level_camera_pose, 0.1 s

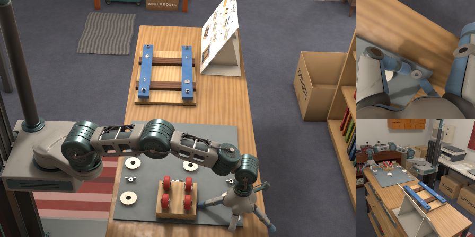R 229 1313 952, -2 100 1, -34 0 -94, 34, tips 0 -26 127, 124 0 138, 0 26 127, -128 0 134. Base. Camera 1308, 2 67 75, 100 -2 0
R557828488498600501466500406034t500500500i500500500m500500500r500500500 B500500500

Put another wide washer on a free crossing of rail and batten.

R558830488500600500466500406034i499500500r505500505
